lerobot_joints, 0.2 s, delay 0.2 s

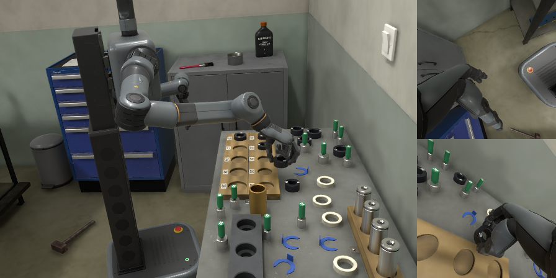R joints -34 77 13 121 40 -54 59, 454 -508 924, 1 0 -100, 89 -46 1, 41, tips 17 16 123, 26 74 124, 6 74 124, -13 42 57. L joints -32 18 -8 132 8 -100 8, 239 315 776, -62 9 -78, -78 -5 62, 96, tips 17 13 122, 29 -106 123, 6 -107 125, -18 -107 121. Torso joints 672. Base. Camera -12 -1564 1543, 19 89 -42, 97 -24 -8
{"right_j1.pos": -33.5, "right_j2.pos": 76.5, "right_j3.pos": 12.5, "right_j4.pos": 121.2, "right_j5.pos": 39.8, "right_j6.pos": -54.2, "right_j7.pos": 59.2, "right_grip.pos": 43, "right_thumb_x.pos": 16.7, "right_thumb_y.pos": 16.4, "right_thumb_z.pos": 123.3, "right_index_x.pos": 26.0, "right_index_y.pos": 73.6, "right_index_z.pos": 124.2, "right_middle_x.pos": 5.6, "right_middle_y.pos": 74.2, "right_middle_z.pos": 124.2, "right_ring_x.pos": -13.5, "right_ring_y.pos": 42.1, "right_ring_z.pos": 57.1, "left_j1.pos": -32.1, "left_j2.pos": 18.2, "left_j3.pos": -8.2, "left_j4.pos": 132.3, "left_j5.pos": 8.2, "left_j6.pos": -100.4, "left_j7.pos": 8.1, "left_grip.pos": 100, "left_thumb_x.pos": 16.9, "left_thumb_y.pos": 12.7, "left_thumb_z.pos": 122.0, "left_index_x.pos": 29.1, "left_index_y.pos": -106.0, "left_index_z.pos": 123.5, "left_middle_x.pos": 5.6, "left_middle_y.pos": -106.9, "left_middle_z.pos": 124.6, "left_ring_x.pos": -18.0, "left_ring_y.pos": -107.0, "left_ring_z.pos": 121.0, "t1.pos": 672.5, "forward.pos": 0.0, "left.pos": 0.0, "turn_left.pos": 0.0}

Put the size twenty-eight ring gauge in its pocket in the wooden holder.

{"right_j1.pos": -42.1, "right_j2.pos": 68.7, "right_j3.pos": 20.8, "right_j4.pos": 124.3, "right_j5.pos": 33.7, "right_j6.pos": -62.7, "right_j7.pos": 67.7, "right_grip.pos": 27, "right_thumb_x.pos": 18.1, "right_thumb_y.pos": 37.2, "right_thumb_z.pos": 119.3, "right_index_x.pos": 25.0, "right_index_y.pos": 63.2, "right_index_z.pos": 122.3, "right_middle_x.pos": 5.6, "right_middle_y.pos": 63.6, "right_middle_z.pos": 121.3, "right_ring_x.pos": -13.3, "right_ring_y.pos": 41.3, "right_ring_z.pos": 57.6, "left_j1.pos": -32.1, "left_j2.pos": 18.2, "left_j3.pos": -8.2, "left_j4.pos": 132.2, "left_j5.pos": 8.2, "left_j6.pos": -100.2, "left_j7.pos": 8.0, "left_grip.pos": 100, "left_thumb_x.pos": 16.9, "left_thumb_y.pos": 12.7, "left_thumb_z.pos": 122.0, "left_index_x.pos": 29.1, "left_index_y.pos": -106.0, "left_index_z.pos": 123.5, "left_middle_x.pos": 5.6, "left_middle_y.pos": -106.9, "left_middle_z.pos": 124.6, "left_ring_x.pos": -18.0, "left_ring_y.pos": -107.0, "left_ring_z.pos": 121.0, "t1.pos": 673.2, "forward.pos": 0.0, "left.pos": 0.0, "turn_left.pos": 0.0}
